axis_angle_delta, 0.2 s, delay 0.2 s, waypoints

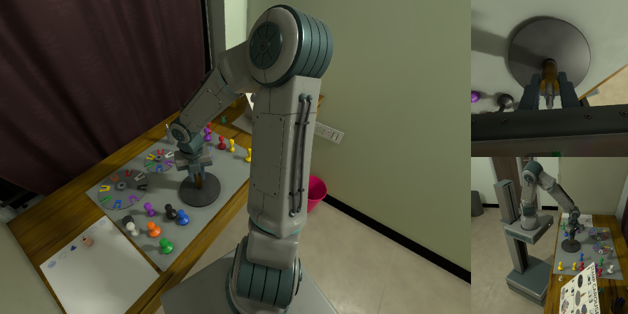R 439 -10 85, -2 0 -100, -32 -95 0, 24. Base. Camera -10 109 698, 56 -34 -75, -52 -85 0

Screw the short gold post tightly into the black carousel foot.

position: 0.0 0.0 0.0; rotation: -0.02 0.00 -1.00 53.1; gripper: 2.2
base: 0.0 0.0 0.0
